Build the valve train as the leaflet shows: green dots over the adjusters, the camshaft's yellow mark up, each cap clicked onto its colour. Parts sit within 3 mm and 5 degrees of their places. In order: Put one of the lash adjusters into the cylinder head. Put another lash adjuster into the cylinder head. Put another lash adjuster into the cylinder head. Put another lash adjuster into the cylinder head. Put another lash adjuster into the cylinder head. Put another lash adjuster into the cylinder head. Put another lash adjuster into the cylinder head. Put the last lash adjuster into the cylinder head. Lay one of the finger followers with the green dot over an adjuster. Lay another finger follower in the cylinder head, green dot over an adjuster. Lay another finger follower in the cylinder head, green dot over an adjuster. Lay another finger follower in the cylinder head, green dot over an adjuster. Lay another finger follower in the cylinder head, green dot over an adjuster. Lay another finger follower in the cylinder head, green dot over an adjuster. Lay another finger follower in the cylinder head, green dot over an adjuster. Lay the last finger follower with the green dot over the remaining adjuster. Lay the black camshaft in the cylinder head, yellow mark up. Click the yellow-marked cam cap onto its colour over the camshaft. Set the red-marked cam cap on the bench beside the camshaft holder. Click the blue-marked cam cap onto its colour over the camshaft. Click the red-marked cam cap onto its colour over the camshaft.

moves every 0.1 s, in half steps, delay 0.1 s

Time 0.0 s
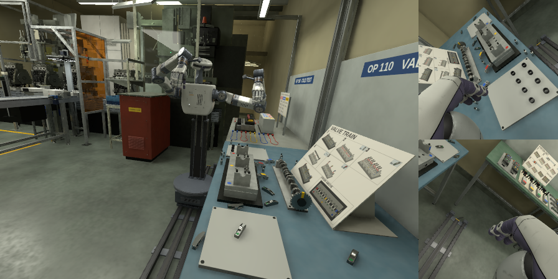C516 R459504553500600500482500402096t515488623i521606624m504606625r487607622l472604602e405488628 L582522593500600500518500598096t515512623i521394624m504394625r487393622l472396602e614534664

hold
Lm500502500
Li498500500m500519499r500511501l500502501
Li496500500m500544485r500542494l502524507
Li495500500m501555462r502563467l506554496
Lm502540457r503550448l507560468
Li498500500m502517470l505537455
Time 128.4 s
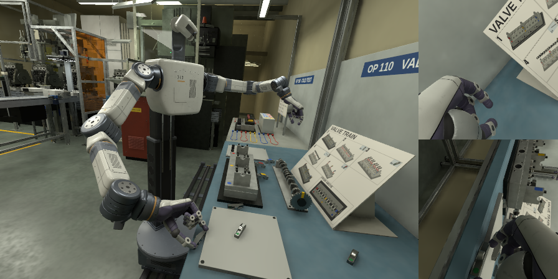C516 R499595357573559466543498590029t515521624i512586625m506544570r490540562l479539556e411543412 L620539512500600500412500547000t516452621i521420625m506457574r490460566l478461559e575499603

R500472500501504506500t500512498i503483499m500500497r500500497l500500498
R504452507503508510500t501512498i502488499m500500497r500500497l500500498
R508426518505512513500m500500497l500500498e448462487
R517412536508516518500t500507499i500494499m500500497r500501498l500501498
R527408561513520522500t499494503i499502502m500500509r500500508l500499507
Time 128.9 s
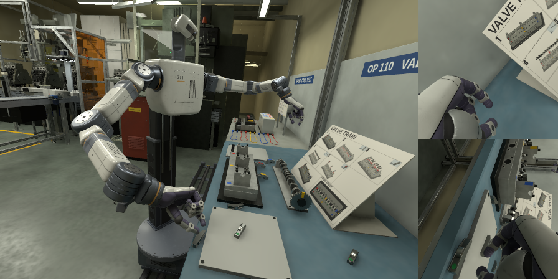C516 R500583359565566463550500587002t516537621i516564623m506544564r490540558l479540552e402536410 L620539511500600500412500547000t516452621i521420625m506457574r490460566l478461559e575499603

R523438551512516516500t499495503i499502502
R512474528t499497502i499501501
R500498504t500502501i500496500
Rt500504500i500495500
R500500500500500500500t500504500
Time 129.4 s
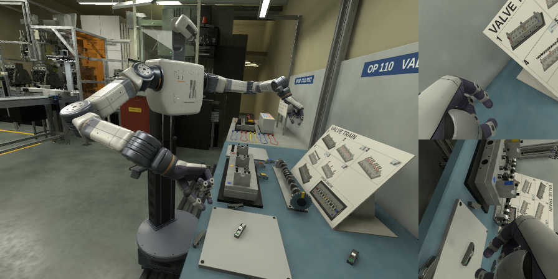C516 R503575366557573462556499583006t515533624i515565625m506544574r490540566l479539560e398532409 L620539511500600500412500547000t516452621i521420625m506457574r490460566l478461559e575499603

R500500500t500504500i500495500
Rt500504500i501495500
R500500500t500504500i501495500
Rt500504500i501495500
Rt500504500i500495500
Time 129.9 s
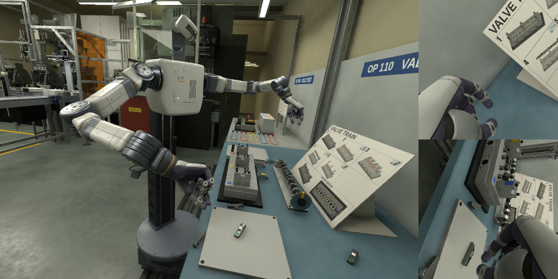C516 R503575366557573462556499583000t515540624i516557626m506544574r490540566l479539560e398532409 L620539511500600500412500547000t516452621i521420625m506457574r490460566l478461559e575499603

Rt500489500i499508500
R503496501501504502500t500481500i499516500
R507492500502510503500
R514488501504516507500
R523488503508522509500
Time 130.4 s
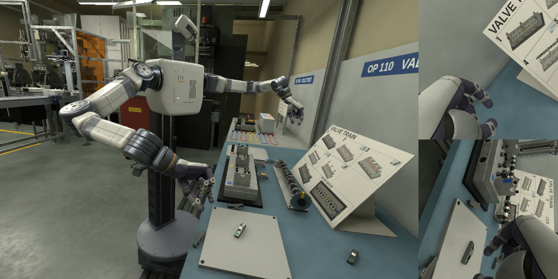C516 R504574366554574460560499580019t515523624i516571626m506544574r490540566l479539560e398531408 L620539511500600500412500547000t516452621i521420625m506457574r490460566l478461559e575499603

R533490501512532512500
R539494503514540512500
R545496501516548516500
R545498501521554516500
R546498499523558515500
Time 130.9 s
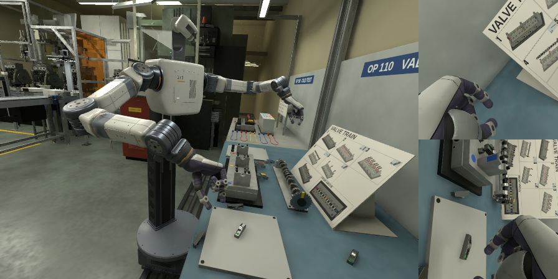C516 R512573366530585456583499555020t515522624i515571626m506544574r490540566l479539560e405528405 L620539511500600500412500547000t516452621i521420625m506457574r490460566l478461559e575499603

R543500498526558513500
R543502498527558510500
R540506497527558507500
R540508497526558505500
R537510497527558503500
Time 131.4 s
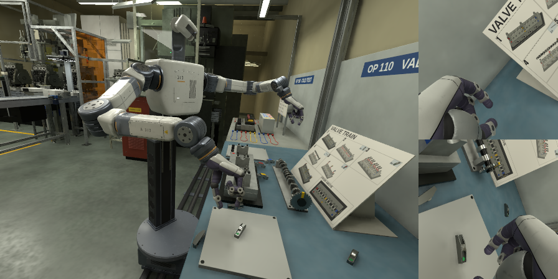C516 R521574366504595468599499511020t515522624i515571626m506544574r490540566l479539560e419529404 L620539511500600500412500547000t516452621i521420625m506457574r490460566l478461559e575499603

R537514497528558500500
R535518496528556497500
R530524496526556494500
R525530495524552493500e534514510
R517534497521548492500e524514509
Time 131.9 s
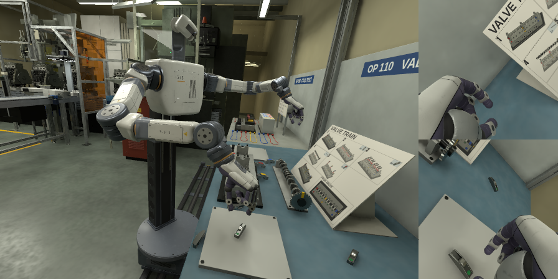C516 R528580366497599490594500465020t515522624i515571626m506544574r490540566l479539560e430532406 L620539511500600500412500547000t516452621i521420625m506457574r490460566l478461559e575499603

R511532496517538493500
R504528500512528493500
R502522499507518496500
R500516500
R500512500
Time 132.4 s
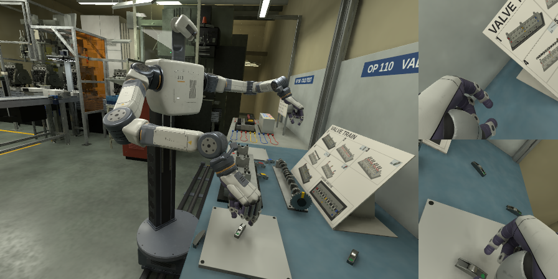C516 R530586366500600500584500446020t515522624i515571626m506544574r490540566l479539560e432535408 L620539511500600500412500547000t516452621i521420625m506457574r490460566l478461559e575499603

hold
hold
hold
R499512498502498499500t500506500i500494500
R499524498
R499532498503498501500t500506500i500494500
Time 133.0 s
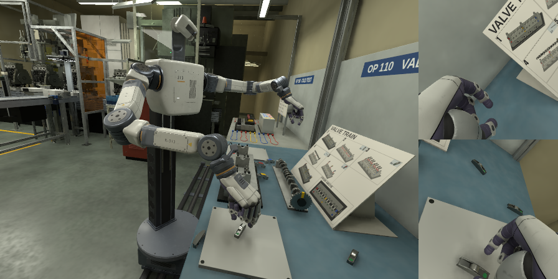C516 R530588365500600501584500446016t515525624i516568626m506544574r490540566l479539560e432536408 L620539511500600500412500547000t516452621i521420625m506457574r490460566l478461559e575499603

R499528498t500505500i500494500
R499520498t499504500i500494500
R500512500t499504500i500493500
R500506500t500504500i501493500
Rt500505500i501493500
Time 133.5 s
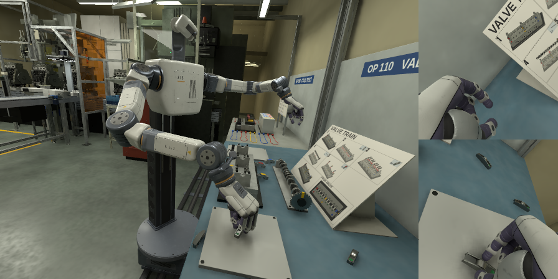C516 R530593365500600501585501447004t515532625i516559626m506544574r490540566l479539560e434538409 L620539511500600500412500547000t516452621i521420625m506457574r490460566l478461559e575499603

Rt500502500i500496499
R500500500t501506498i501492497m500500499r500500499l500500499
R500494500t501510496i502488495m500500497r500500497l501500497
R500482500500502500500t501512496i502488495
R501462502500506500500m500500497r500500497l501501497
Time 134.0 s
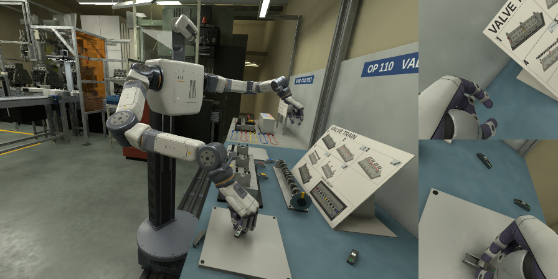C516 R530593365500600501585501447002t515533625i516556626m506544573r490540565l479539559e433538409 L620539511500600500412500547000t516452621i521420625m506457574r490460566l478461559e575499603

R500446504500512500500m500500497r500500497l501500497
R501428513500520500500m500500497r500500497
R503414524500530500500m500500497r500500497l500500498
R508402549500540500500
R512404572500550500500t502512496m500500497r500500497l500501498
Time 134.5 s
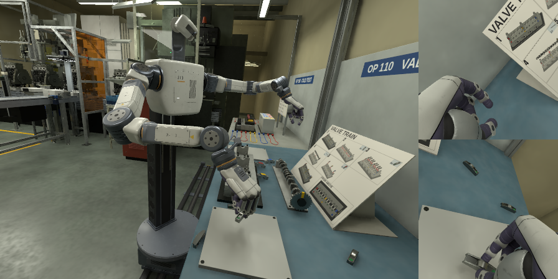C516 R530577368500600501575501434002t515533624i516556625m506544568r491540560l479539554e432534407 L620539511500600500412500547000t516452621i521420625m506457574r490460566l478461559e575499603

R516418595500556500500e537492504
R519436607498558501500m500500497r499501498l500501498
R519458614499558503500
R518472622499558503500m500500497l500501499
R519484626501560502500m500501498r500501499l500501499
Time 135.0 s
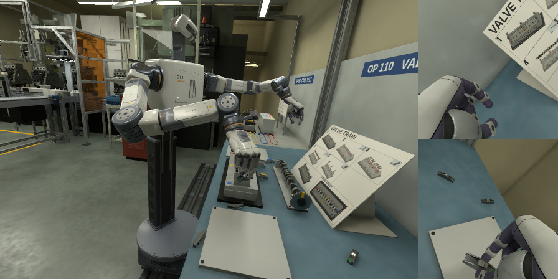C516 R533561389501600500543500410002t515533624i516556625m506544565r490540557l479540552e441534409 L620539511500600500412500547000t516452621i521420625m506457574r490460566l478461559e575499603

R521492627501558502500e596508545
R523506621501550502500e586456516
R518516605499542503500r500502499e575404489
R510530584500536504500e563400488
R505548564502534503500e553444508
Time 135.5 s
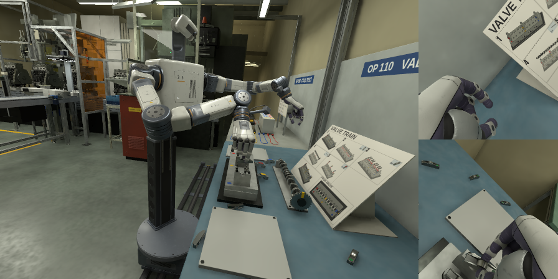C516 R538561419501600499498499400002t515533624i516556625m506545563r490542556l478541551e463524414 L620539511500600500412500547000t516452621i521420625m506457574r490460566l478461559e575499603

R506556545502526503500e537486520
R503550524501516502500e521504516
R501536509e508500505
R500520500e502494499
R499508498e501490497
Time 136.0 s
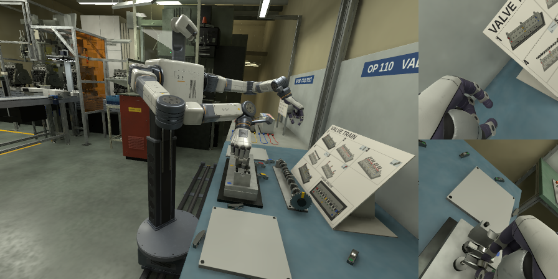C516 R539571427500600499483499401002t515533624i516556625m506545563r490543556l478541551e469522416 L620539511500600500412500547000t516452621i521420625m506457574r490460566l478461559e575499603

Re501492497
R500502500
hold
hold
R497506499502504499500
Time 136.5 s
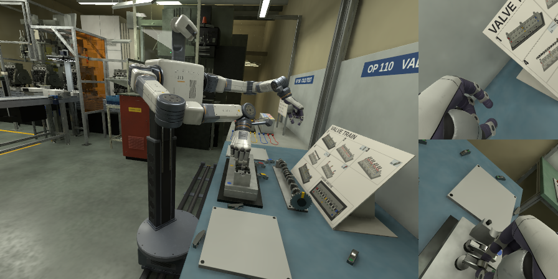C516 R539572426500600500483500401002t515533624i516556625m506545563r490543556l478541551e469521416 L620539511500600500412500547000t516452621i521420625m506457574r490460566l478461559e575499603

R496512498503506501500e499496498
R496516498e501490497
R499514498e503488498
R501512502e503488498
R500510500e503488498
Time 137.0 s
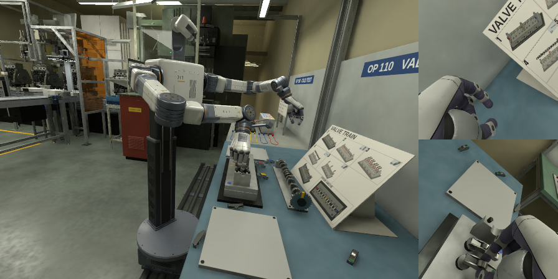C516 R539575426499600501480501402002t515533624i516556625m506545563r490543556l478541551e469520416 L620539511500600500412500547000t516452621i521420625m506457574r490460566l478461559e575499603

R500506500e502484496
Re502486496
hold
hold
hold
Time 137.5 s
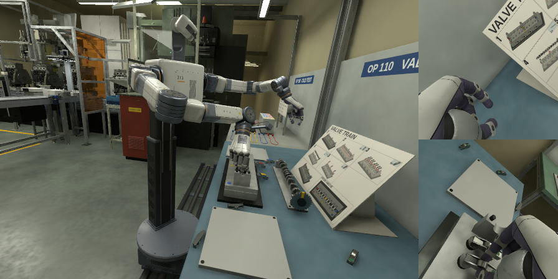C516 R539577426499600501480501402002t515533624i516556625m506545563r490543556l478541551e470517415 L620539511500600500412500547000t516452621i521420625m506457574r490460566l478461559e575499603

R500500500t501508498i501492497
Rt500503499i500497499
Rt500499500i500501500
Rt500497500i500503500
hold
hold
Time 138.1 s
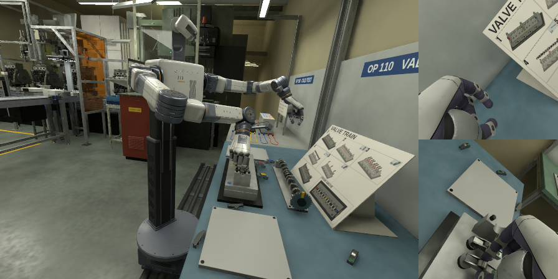C516 R539577426499600501480501402006t515531624i516559626m506545563r490543556l478541551e470517415 L620539511500600500412500547000t516452621i521420625m506457574r490460566l478461559e575499603

Rt500501500i499503500m500500502r500499502l500499501
R500496500m500498506r500497503l500498505e502490499
R500490500m500499504r500498506e502480496
R500484500e504474495
R500480500m500500502l501500502e504474495
R500482500r500500502l501500502e502480496
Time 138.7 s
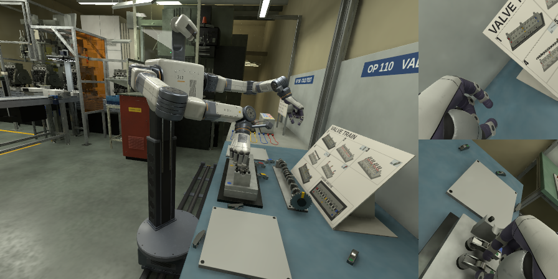C516 R539575426499600501480501402007t515531624i515562626m506544567r490540562l478539556e470513415 L620539511500600500412500547000t516452621i521420625m506457574r490460566l478461559e575499603

R500484500m500500502r500500502
Rm500500502r500500502l500500502
Rm500500502r500500502l500500502
Rm500500502r500500502
Rm500500502
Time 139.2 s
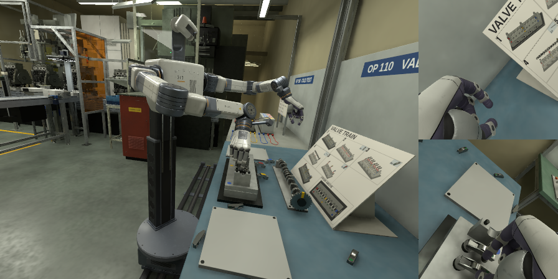C516 R539572426499600501480501402006t515531624i515562626m507544572r490540566l479539559e471512414 L620539511500600500412500547000t516452621i521420625m506457574r490460566l478461559e575499603

Rm500500502
R500496500t501494500i500506500m500500502
R500486500m500500502e503482498
R500474493t500495500e500466493
R497462479499496498500e494448485
R490462452497492499500e479436475
R487468422497488499500e463444468
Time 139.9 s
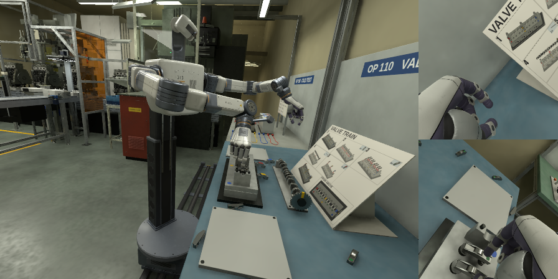C516 R538567424500600500482500402015t515526624i515568626m507544574r490540566l479539559e469503412 L620539511500600500412500547000t516452621i521420625m506457574r490460566l478461559e575499603

R480480391496486500500e443462462
R475490371495482499500e429474458
R472496358492478498500e421488461 Le501508497
R472500354492474498500e420498463
R473500351490472499500 Le499492503
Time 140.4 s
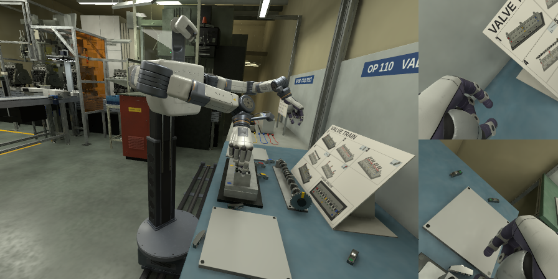C516 R533563396501600496496496400015t515525624i515568626m507544574r490540566l479539559e453497403 L620539511500600500412500547000t516452621i521420625m506457574r490460566l478461559e575500603

R471504352489472497500
R473504351490472494500
R471518352491470496500
R473524356491472496500
R474532357490472494500
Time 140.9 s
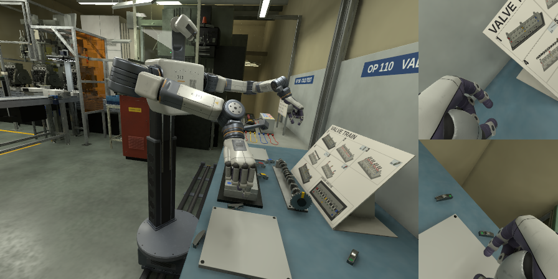C516 R526565361504599489519489403015t515525624i515568626m507544574r490540566l479539559e438498398 L620539511500600500412500547000t516452621i521420625m506457574r490460566l478461559e575499603

R475546364491474493500
R476562373491476493500e500540504
R480576396492480495500e518548510
R487584426494484497500e530552515
R493580457495488496500e530554515
